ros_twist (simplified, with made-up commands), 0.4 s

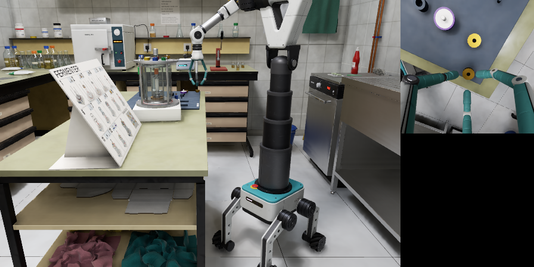R 30 -603 883, 0 1 -100, -69 -72 0, 38, tips 0 -25 200, 22 12 200, -22 12 199. Base. Camera 1223 870 1157, -61 -74 -30, -77 64 0

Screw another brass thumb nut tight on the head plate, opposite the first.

twist: {linear: {x: -0.001, y: -0.004, z: -0.080}, angular: {x: 0.00, y: 0.00, z: 0.02}}
gripper: {position: 0.037}
thumb: {thumb_x: 0.000, thumb_y: 0.000, thumb_z: 0.000}
index: {index_x: 0.000, index_y: 0.000, index_z: 0.000}
middle: {middle_x: 0.000, middle_y: 0.000, middle_z: 0.000}
cmd_vel: {linear: {x: 0.000, y: 0.000}, angular: {z: 0.000}}
